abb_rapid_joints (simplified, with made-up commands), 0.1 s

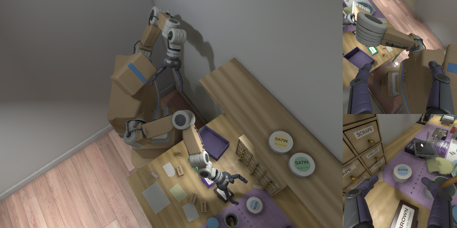R joints 120 -14 117 101 37 -28 -58, 573 -530 131, 73 -37 -58, -44 -90 2, 100, tips 0 -58 146, 0 58 146. L joints 155 8 -98 73 -8 74 -114, 236 -86 464, -30 -64 -71, -94 6 34, 126, tips 0 75 146, 0 -74 147. Torso joints 324. Camera 446 -732 1518, -16 42 -89, 99 3 -16
T_ROB_R: MoveAbsJ [120.3,-13.9,116.6,101.3,37.3,-27.9,-58.5], v10, fine, tool0;
T_ROB_R: g_MoveTo 99.8;
T_ROB_R: Set_thumb [0.0,-58.4,146.1];
T_ROB_R: Set_index [0.0,58.0,146.3];
T_ROB_L: MoveAbsJ [154.6,8.2,-97.7,73.2,-7.9,74.0,-113.8], v10, fine, tool0;
T_ROB_L: g_MoveTo 126.1;
T_ROB_L: Set_thumb [0.0,74.6,146.0];
T_ROB_L: Set_index [0.0,-74.1,146.5];
Set_torso [323.8];

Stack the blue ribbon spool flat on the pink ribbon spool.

Stop;
